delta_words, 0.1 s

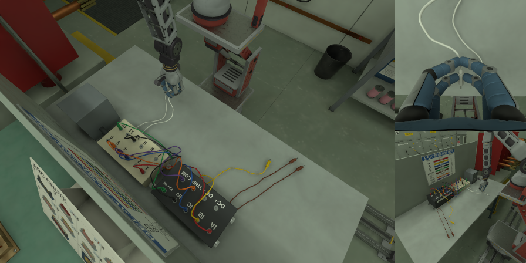R -106 746 582, -3 100 -6, -79 1 61, 0, tips 18 -5 145, 18 4 145, -18 11 144, -18 -10 144. Base. Camera 830, 1 89 45, 100 -1 0

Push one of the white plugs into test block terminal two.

R left 7 up 36 near 40 tipnear 7 ccw 3 tipleft 4t501533477i500456464m500458470r500542468 B500500500
